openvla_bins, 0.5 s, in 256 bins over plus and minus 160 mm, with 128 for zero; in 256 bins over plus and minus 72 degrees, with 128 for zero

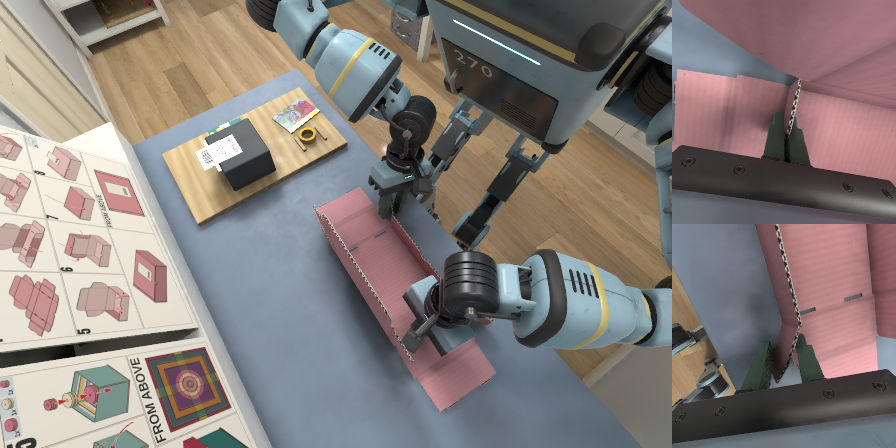R 117 -31 756, -8 69 72, -87 30 -38, 28. L 146 200 644, -17 57 81, -47 -76 44, 2. Camera 687, -6 -47 -88

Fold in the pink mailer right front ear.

106 131 131 129 128 128 52 128 128 128 128 128 128 0
